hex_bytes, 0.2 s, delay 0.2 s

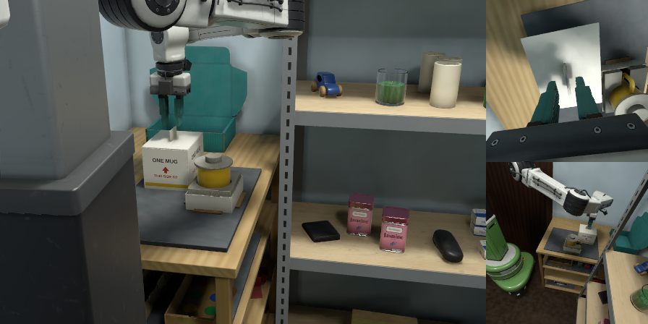R -186 374 1309, 0 100 0, 98 0 -18, 28. Base. Camera 552, 0 35 94, 100 0 0

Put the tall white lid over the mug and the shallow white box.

80280083A800800800BF9800800800
